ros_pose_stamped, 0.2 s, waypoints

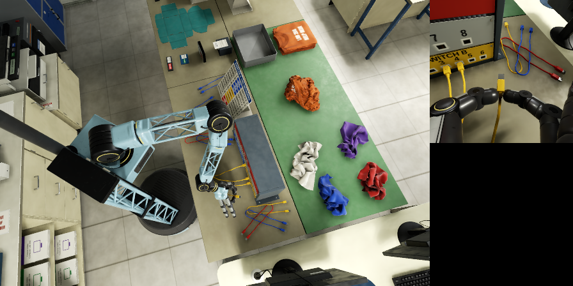R 216 -565 100, 17 -68 -71, -95 -31 8, 6, tips 0 -17 158, 30 124 157, 0 13 160, -30 126 155. Camera -26 -639 1659, 30 22 -93, 48 -88 -5
pose: {position: {x: 0.2156, y: -0.5652, z: 0.0999}, orientation: {x: 0.758, y: -0.531, z: 0.285, w: 0.251}}
gripper: {position: 0.0062}
thumb: {thumb_x: 0.0000, thumb_y: -0.0168, thumb_z: 0.1582}
index: {index_x: 0.0303, index_y: 0.1245, index_z: 0.1572}
middle: {middle_x: 0.0000, middle_y: 0.0127, middle_z: 0.1603}
ring: {ring_x: -0.0303, ring_y: 0.1265, ring_z: 0.1553}

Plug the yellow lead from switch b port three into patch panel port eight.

pose: {position: {x: 0.2279, y: -0.5618, z: 0.1148}, orientation: {x: 0.798, y: -0.469, z: 0.317, w: 0.205}}
gripper: {position: 0.0000}
thumb: {thumb_x: 0.0000, thumb_y: -0.0087, thumb_z: 0.1532}
index: {index_x: 0.0303, index_y: 0.1257, index_z: 0.1556}
middle: {middle_x: 0.0000, middle_y: 0.0007, middle_z: 0.1533}
ring: {ring_x: -0.0303, ring_y: 0.1265, ring_z: 0.1554}
